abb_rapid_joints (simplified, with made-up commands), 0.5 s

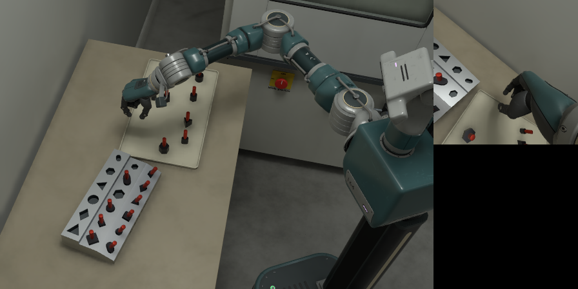R joints 86 83 -89 96 61 -59 50, 542 -485 946, 1 0 -100, 89 -46 1, 11, tips 15 28 125, 15 66 126, 7 43 74, -10 40 66, -21 39 60. Torso joints 667. Base. Camera 803 566 2213, -28 -55 -79, -94 34 10
MoveAbsJ [85.5,82.6,-89.2,96.2,61.0,-59.2,49.6], v10, fine, tool0;
g_MoveTo 11.0;
Set_thumb [14.8,28.5,124.6];
Set_index [15.1,65.7,125.7];
Set_middle [6.7,43.2,73.7];
Set_ring [-9.6,39.7,65.9];
Set_little [-20.9,38.7,59.6];
Set_torso [666.9];
Set_base [0.0,0.0,0.0];

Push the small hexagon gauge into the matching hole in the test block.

MoveAbsJ [81.8,89.1,-88.8,92.8,56.3,-62.5,62.8], v300, fine, tool0;
g_MoveTo 10.6;
Set_thumb [14.8,28.4,124.7];
Set_index [14.9,65.5,125.6];
Set_middle [6.6,43.3,73.6];
Set_ring [-9.6,39.7,65.5];
Set_little [-20.6,38.6,59.7];
Set_base [-0.2,-0.1,0.0];
